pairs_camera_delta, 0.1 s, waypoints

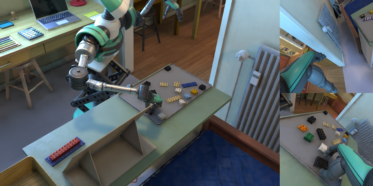R 63 90 1593, -2 77 64, 60 -50 62, 39, tips 15 20 124, 24 74 126, 6 74 125, -10 40 66, -21 39 60. L 234 -539 2065, -1 77 64, -92 -25 29, 96, tips 15 12 123, 21 -106 124, 4 -106 125, -13 -107 122, -28 -104 102. Base. Camera 1115, 1 -77 -64

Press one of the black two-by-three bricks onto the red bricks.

R: position x=+0 y=+2 z=+1 rotation rx=+0.0 ry=+0.0 rz=-0.1 grip=-1 thumb thumb_x=+0 thumb_y=-1 thumb_z=+0 index index_x=-1 index_y=+0 index_z=+0 middle middle_x=+0 middle_y=+0 middle_z=+0 ring ring_x=+0 ring_y=+0 ring_z=+0 little little_x=+0 little_y=+1 little_z=-1 | L: position x=+0 y=-1 z=+0 | base forward=+0 left=+0 turn_left=+0.0
